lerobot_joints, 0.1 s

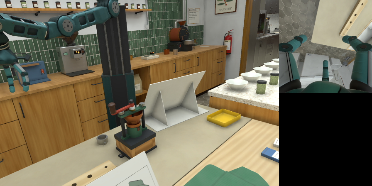R joints 37 69 34 -29 -112 -69, 536 -382 1164, 20 3 -98, 89 41 19, 108, tips 0 -65 153, 52 30 153, -52 30 153. Torso joints 835. Base. Camera 1244 65 1334, -95 6 -32, 9 99 -8
{"j1.pos": 37.4, "j2.pos": 69.1, "j3.pos": 33.6, "j4.pos": -28.7, "j5.pos": -112.1, "j6.pos": -69.5, "grip.pos": 73, "thumb_x.pos": 0.0, "thumb_y.pos": -65.4, "thumb_z.pos": 152.8, "index_x.pos": 52.4, "index_y.pos": 30.3, "index_z.pos": 152.8, "middle_x.pos": -52.4, "middle_y.pos": 30.3, "middle_z.pos": 152.8, "t1.pos": 835.2, "forward.pos": 0.0, "left.pos": 0.0, "turn_left.pos": 0.0}

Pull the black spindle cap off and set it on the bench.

{"j1.pos": 33.2, "j2.pos": 67.3, "j3.pos": 40.6, "j4.pos": -27.0, "j5.pos": -110.4, "j6.pos": -77.5, "grip.pos": 61, "thumb_x.pos": 0.0, "thumb_y.pos": -57.4, "thumb_z.pos": 152.8, "index_x.pos": 42.4, "index_y.pos": 24.3, "index_z.pos": 152.8, "middle_x.pos": -42.4, "middle_y.pos": 24.3, "middle_z.pos": 152.8, "t1.pos": 835.2, "forward.pos": 0.0, "left.pos": 0.0, "turn_left.pos": 0.0}
